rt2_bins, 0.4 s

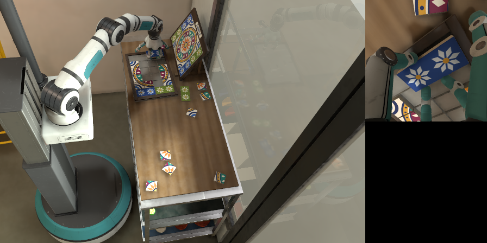R 519 550 55, -1 10 -100, 5 -99 -10, 54, tips 0 -34 147, 94 -31 143, 20 28 147, -21 29 147, -96 -31 142. Base. Camera 300 -886 1539, 17 52 -83, 98 -18 9

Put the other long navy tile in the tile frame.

0 129 129 124 127 127 128 193 128 128 128 128 128 128 128 128 128 128 128 128 128 128 128 128 128 128
